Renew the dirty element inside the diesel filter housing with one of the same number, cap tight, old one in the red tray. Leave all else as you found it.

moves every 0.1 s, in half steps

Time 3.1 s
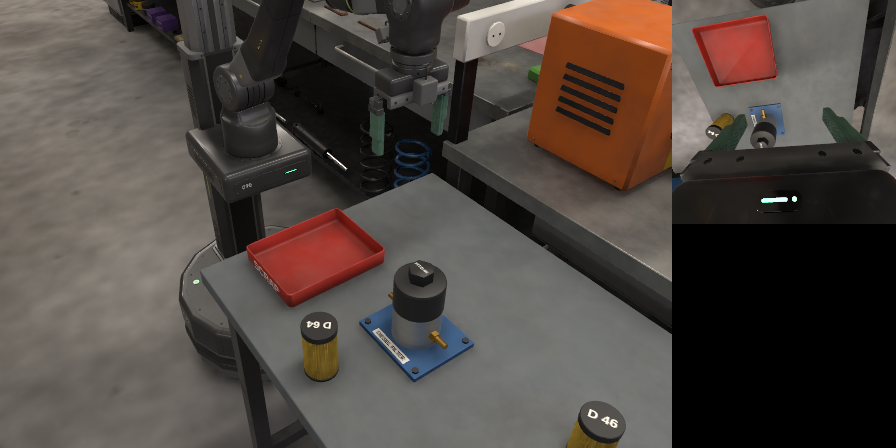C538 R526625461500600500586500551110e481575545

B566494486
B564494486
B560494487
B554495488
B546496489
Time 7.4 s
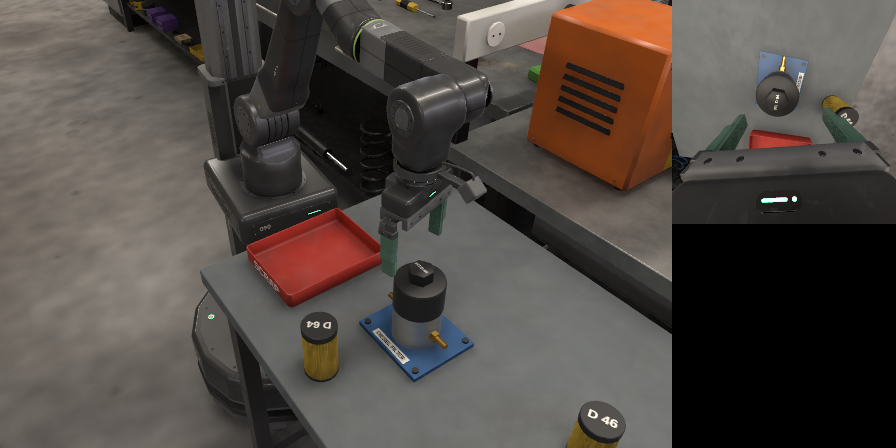C538 R524645419500600500435500424110e489569503

R507504504
R515514505500498500500
R518532504500496500500
R514550503
R507562504
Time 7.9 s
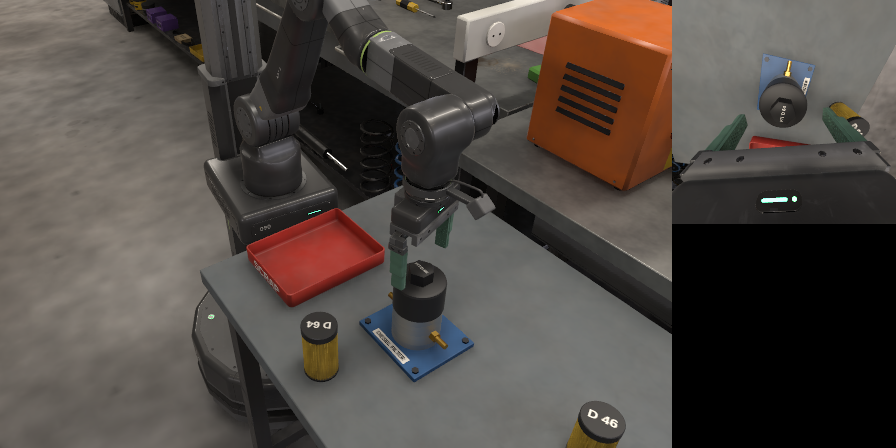C538 R528654420500600500436500423110e491571502

R501566504
R500568502
R500566502
R498548502
R498530502
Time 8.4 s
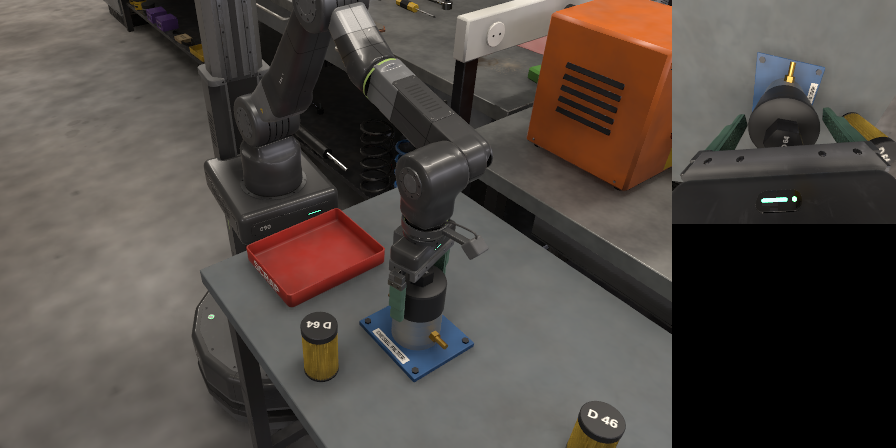C538 R528670420500600500436500423110e494574498

R498512502
R500502502
hold
R500498502500500500460
R498498502500500500460
R498498502500500500460
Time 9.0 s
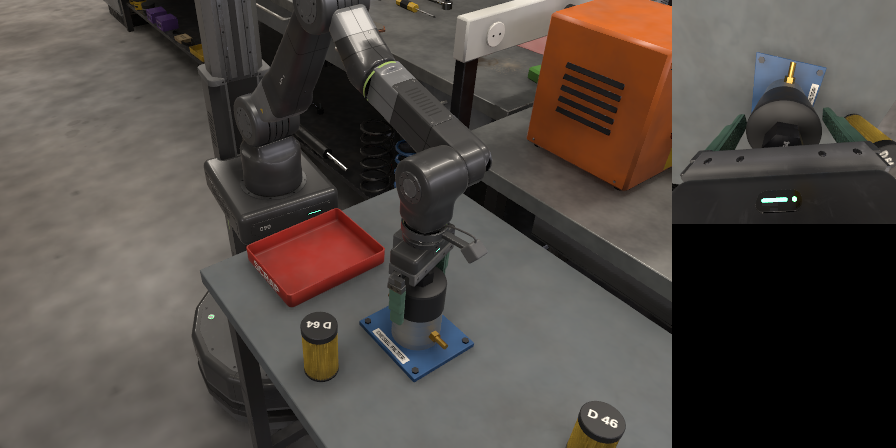C538 R528672420500600500436500423102e494575498

hold
R500498502500500500460
R500498502500500500490
R500498502500496500490
R500498502500482500490
R500496502500464500500
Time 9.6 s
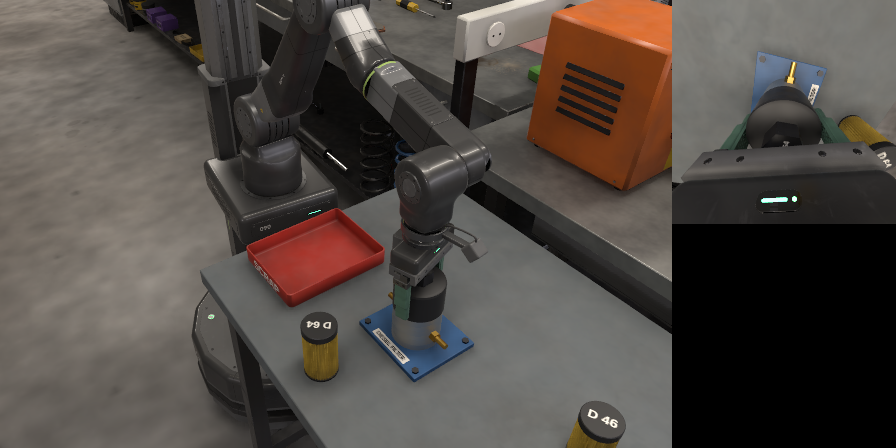C538 R528672420500600500440500420083e494575498

R500496502500432500500
R500496502500402500500
R500496502500390500500
R500496502500390500500
R500496502500390498500
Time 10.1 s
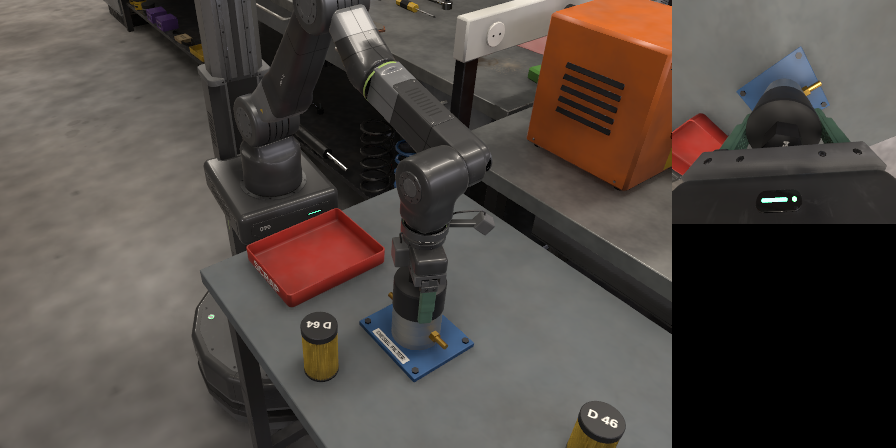C538 R528671420500600500521500402083e495575498

R500496502500390498500
R499496504500390498500
R499498504500390498500
R499498504500392498500
R499498504500392498500
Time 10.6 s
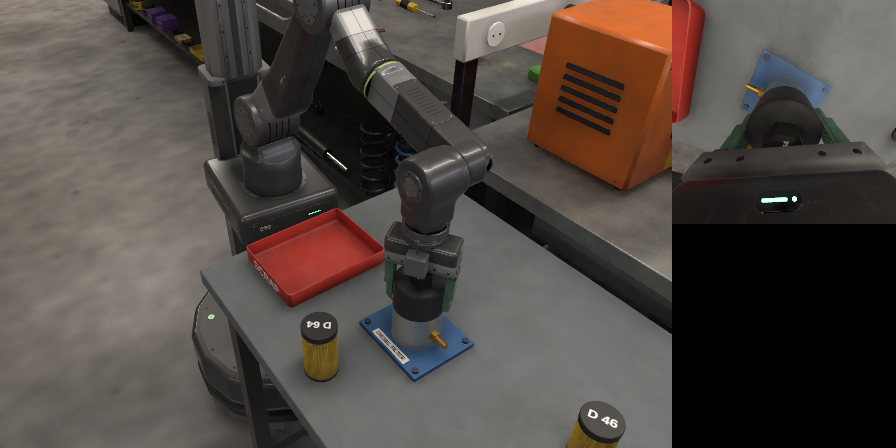C538 R528671419499600500595501469083e495575498

R499498506500390498500
R499498506500390498500
R497498505500390500500
R497498505500390500500
R497498505502392500500
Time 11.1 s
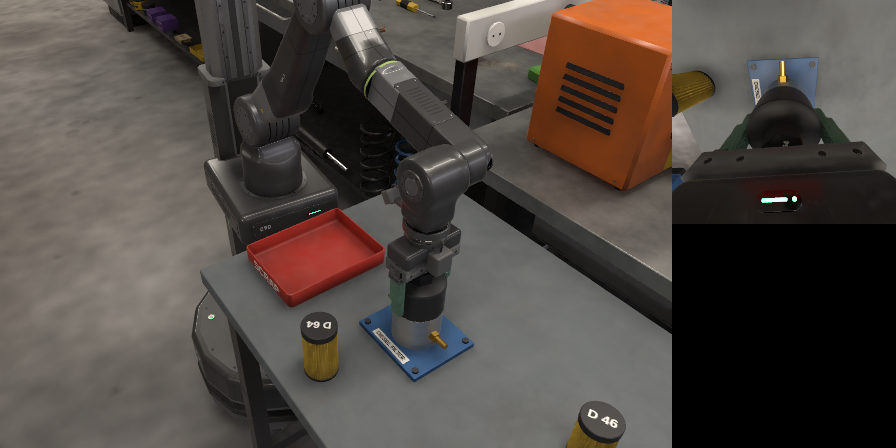C538 R528671419500600499574501567083e495575498

R497498505502392500500
R495498505500390500500
R495500503502390500500
R495500503500392500500
R495500503500392500500
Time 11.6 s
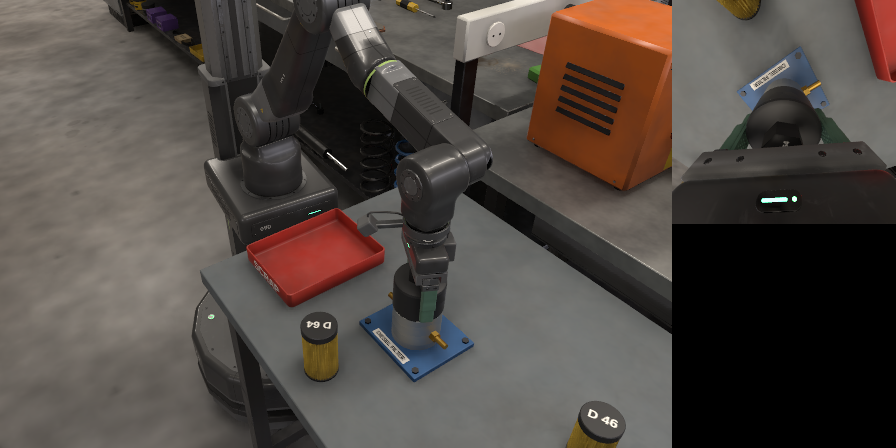C538 R528671420500600499480501598083e494575498

R495500503500390500500
R495500503500390500500
R496500501500390500500
R496500501500390500500
R496500501500392500500
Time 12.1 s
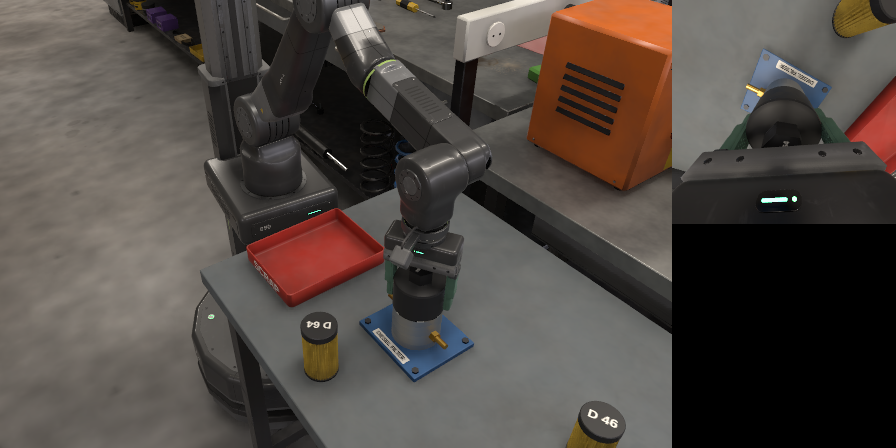C538 R528671420500600500405500531083e494575498

R496500501500396500500
R498494502500420500500
R498490500500450500500
R498488500500476500500
hold
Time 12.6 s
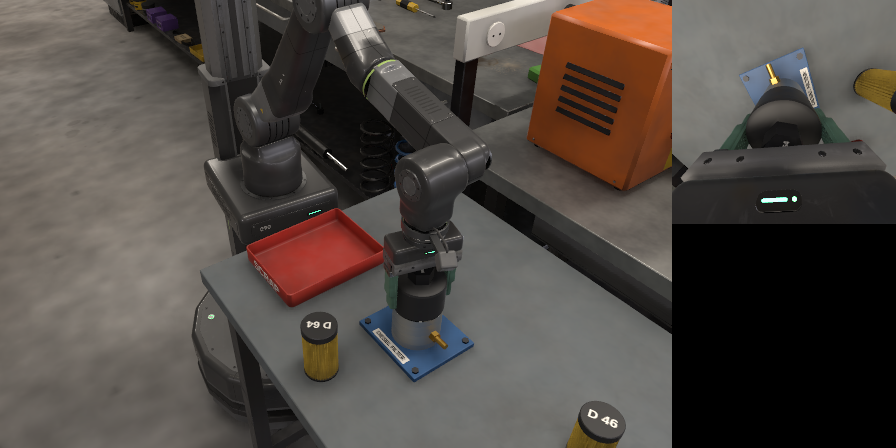C538 R528671420500600500405500469083e494575498

hold
R498488500500500500513
hold
hold
hold
hold
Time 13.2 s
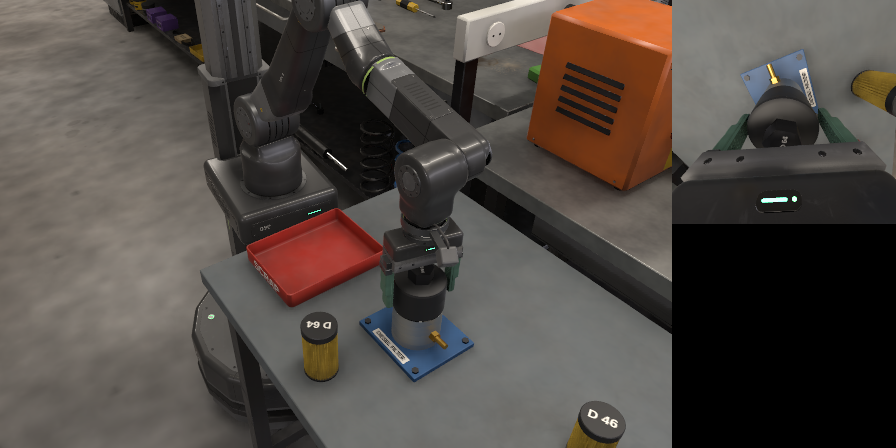C538 R528669420500600500405500468096e494574498

R500502502
R500502502500504500500
R500504502500516500500
R500508502500536500500
R500506502500568500500
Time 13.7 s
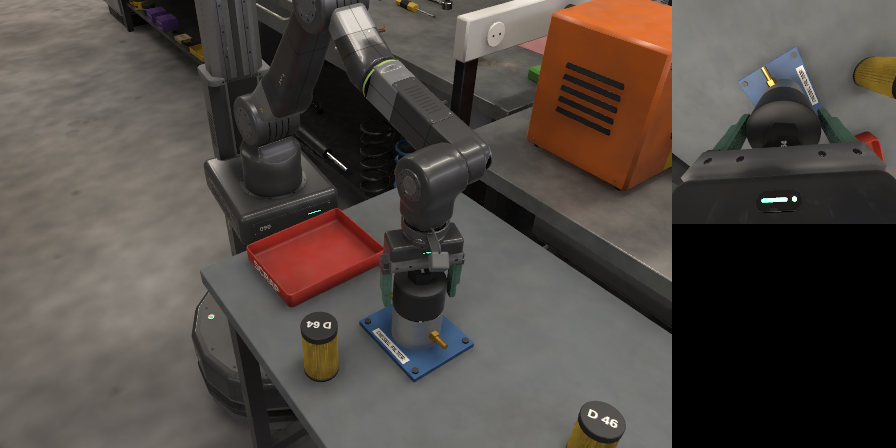C538 R528671420500600500401500489096e494575498

R498500502500596500500
R498498502500606500500
R498498502500608500500
R500498502500610500500
R500498502500610500500
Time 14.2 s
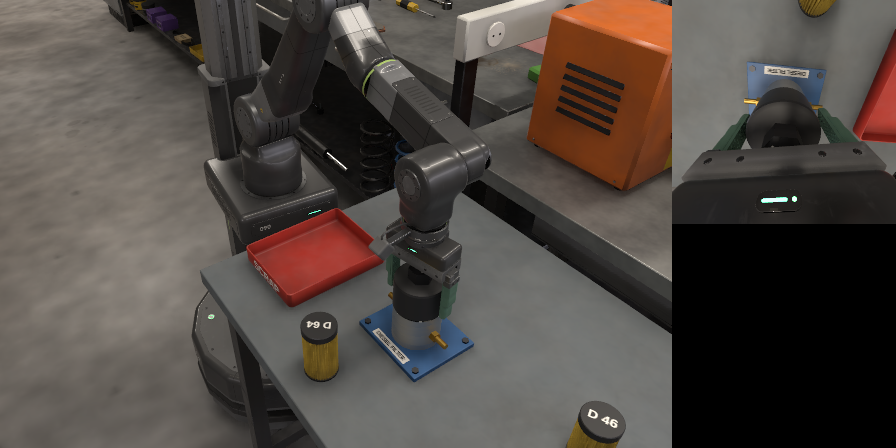C538 R528671420500600500438500579096e494574498

R500500502500610500500
R498500502500610500500
R498498502502608500500
R500498502502608500500
R500498502500610500500
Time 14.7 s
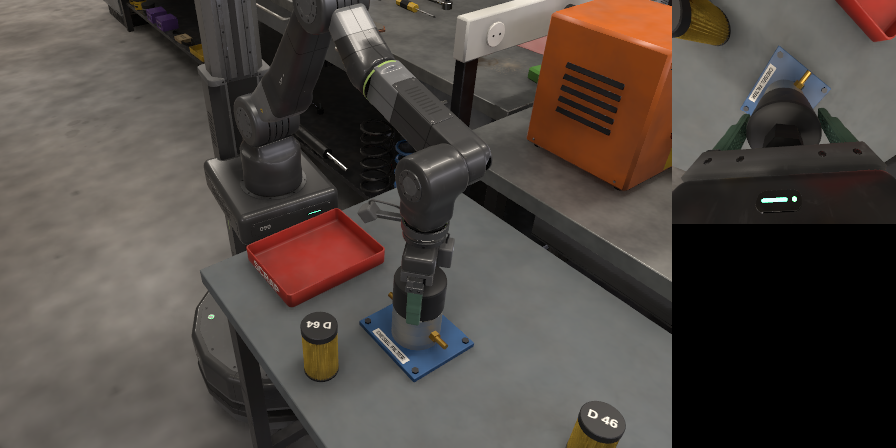C538 R528671420500600500537500593096e494575498

R500498502500610500500
R498498502500610500500
R498500502500610500500
R500498502500608500500
R500498502500608500500
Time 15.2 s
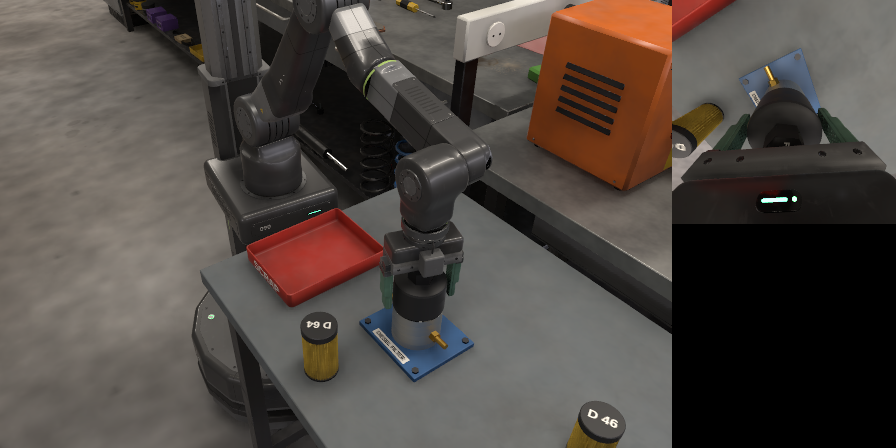C538 R528671420500600500599500515096e494575498

R500498502500610500500
R498498502500610500500
R498498502500610500500
R500498502500610500500
R500498502500608500500
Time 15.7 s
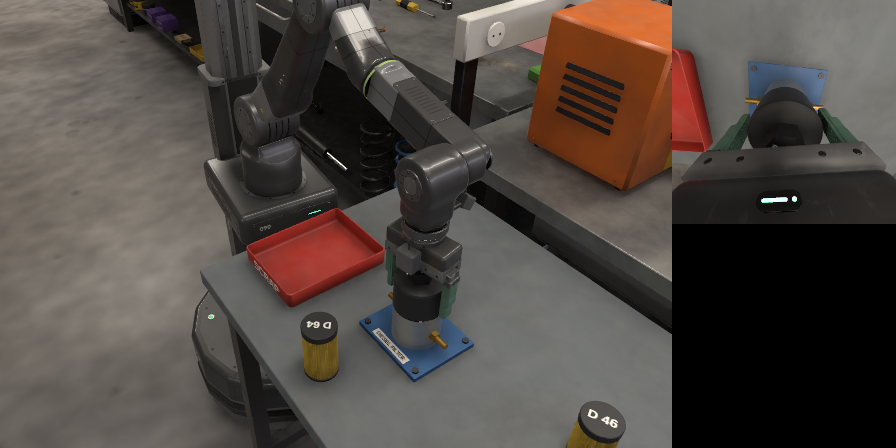C538 R528671420500600500563501422096e494575498

R500498502500608500500
R498500500500610500500
R500500500500610500500
R500498502498610500500
R500498502498604500500
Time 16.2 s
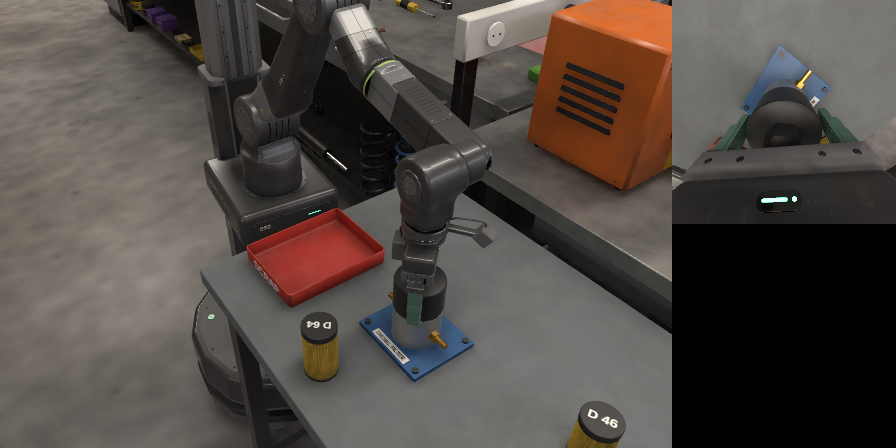C538 R528671420500600500464500407096e494575498

R498498502500580500500
R498498502500550500500
R500498502500524500500
R500498502
hold
R498498502500500500460
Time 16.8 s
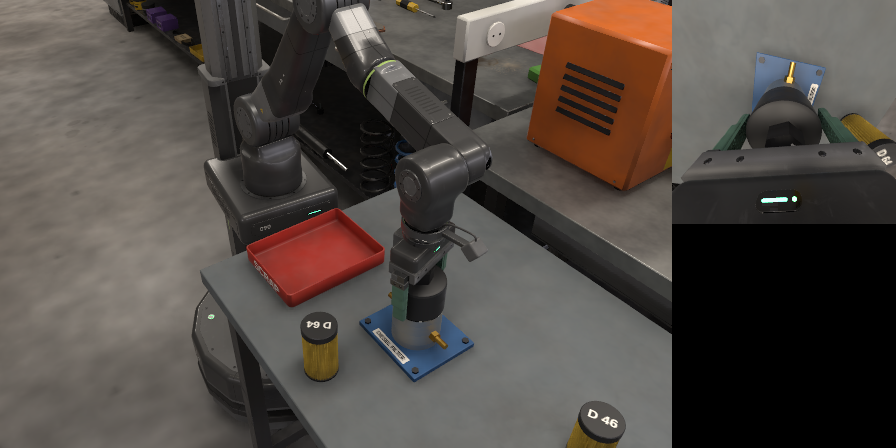C538 R528671420500600500436500423096e494575498

R500498502500500500460
R500498502500498500460
hold
R498498502500500500460
R500498502500500500490
R500498502500498500490
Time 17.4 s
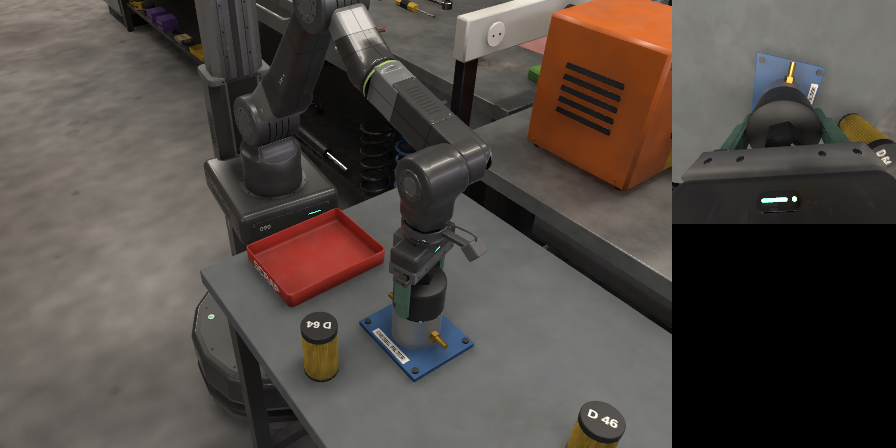C538 R528671420500600500436500423083e494575498

R500498502500484500490
R500496502500464500500
R500496502500432500500
R500496502500404500500
R500496502500394500500
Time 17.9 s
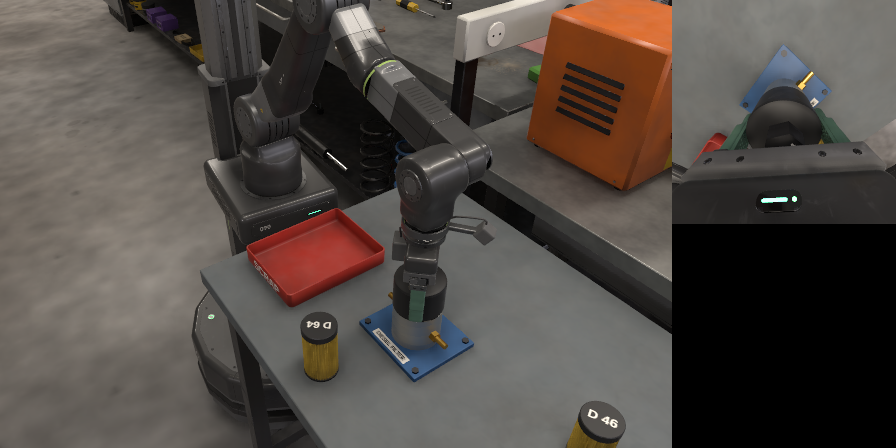C538 R528671420500600500491500400083e494575498

R500496502500392498500
R500496502500390498500
R499496504500390498500
R499498504500390498500
R499498504500390498500
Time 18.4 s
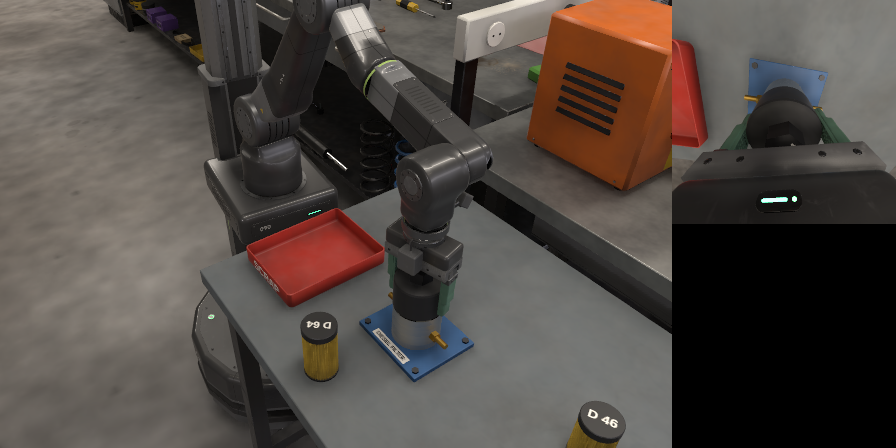C538 R528671420500600500581500442083e494575498

R499498504500392500500
R499498504500392500500
R499498504500390500500
R497498503500390500500
R497498503500390500500
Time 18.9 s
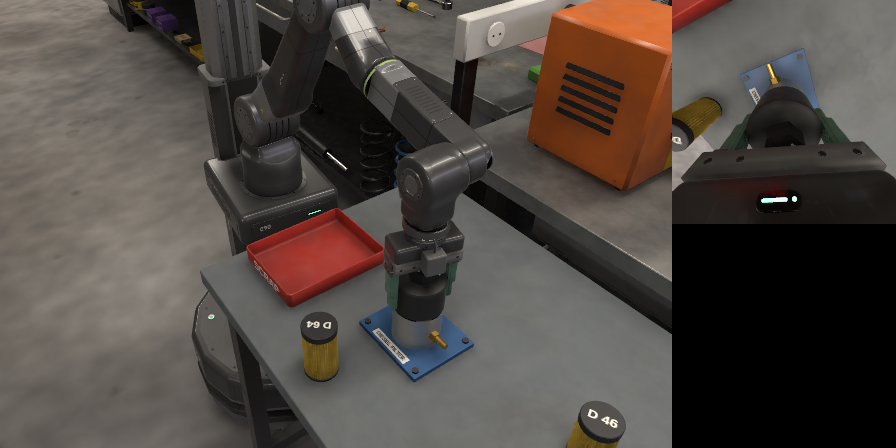C538 R528670419500600500591500541083e494575498

R497498503502390500500
R497498503500392500500
R497498503500392500500
R497500503500390500500
R497500503500390500500
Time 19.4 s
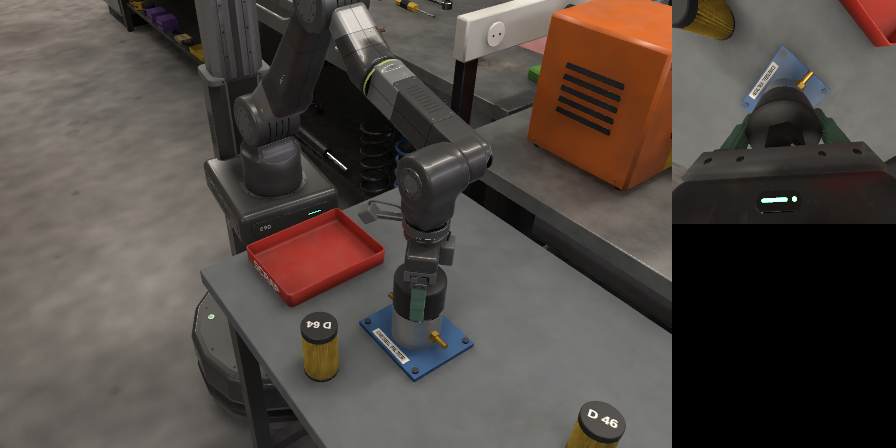C538 R528670420500600500510500599083e494574498

R495500503500390500500
R495500503500392500500
R495500503500392500500
R496500501500390500500
R496500501500390500500
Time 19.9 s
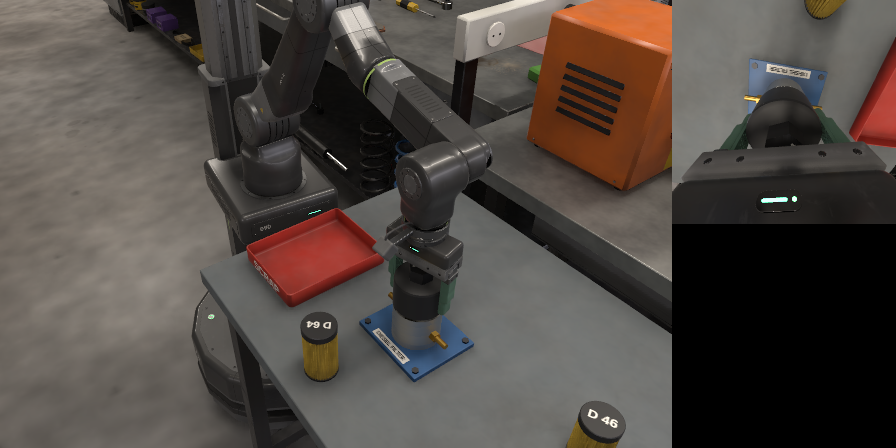C538 R528670420500600500419500559083e494574498

R498500502500390500500
R498500502500392500500
R498500502500396500500
R498494502500420500500
R498490502500450500500
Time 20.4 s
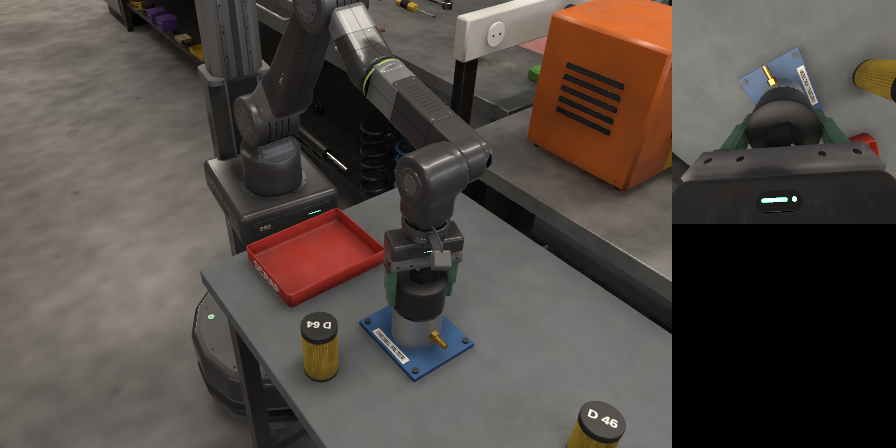C538 R528670420500600500403500475083e494574498

R498488502500476500500
hold
hold
R498488502500500500513
hold
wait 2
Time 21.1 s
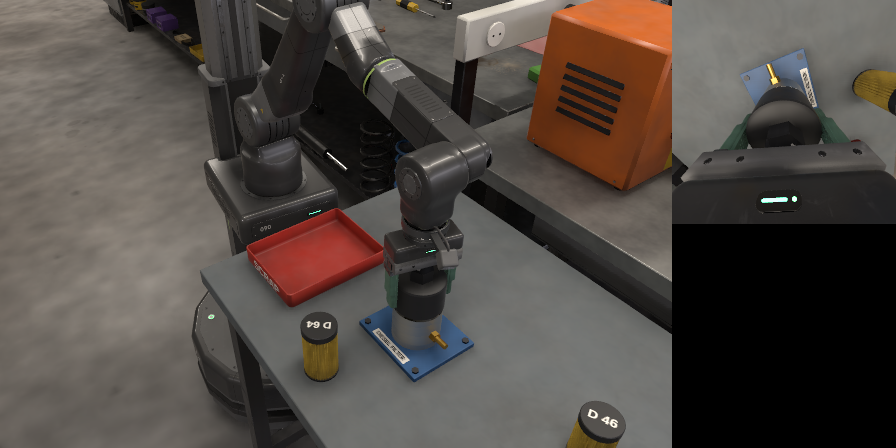C538 R528669420500600500405500469094e494574498

hold
hold
R500506500500502500500
R500506502500516500500
R500508502500536500500
